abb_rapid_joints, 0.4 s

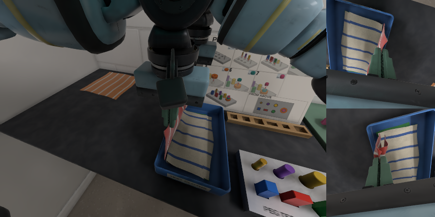R joints 140 11 -82 68 101 -105 -107, 573 -39 169, 1 2 -100, -22 -98 -2, 2. L joints 154 17 -90 105 120 -90 77, 397 9 169, 0 -1 -100, 20 98 -2, 2. Torso joints 297. Base. Head 6 43. Camera 230 8 363, 73 7 -68, 10 -100 0
T_ROB_R: MoveAbsJ [139.9,10.5,-81.6,68.3,100.8,-105.0,-107.1], vmax, fine, tool0;
T_ROB_R: g_MoveTo 2.3;
T_ROB_L: MoveAbsJ [154.1,16.6,-89.6,104.9,120.4,-90.3,77.1], vmax, fine, tool0;
T_ROB_L: g_MoveTo 2.2;
Set_torso [297.2];
Set_base [0.0,0.0,0.0];
Set_head [5.6,43.1];

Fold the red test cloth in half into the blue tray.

T_ROB_R: MoveAbsJ [139.8,10.6,-83.7,69.1,101.6,-102.8,-108.2], vmax, fine, tool0;
T_ROB_R: g_MoveTo 3.1;
T_ROB_L: MoveAbsJ [153.4,16.7,-90.5,106.2,119.4,-88.9,79.2], vmax, fine, tool0;
T_ROB_L: g_MoveTo 3.1;
Set_torso [295.8];
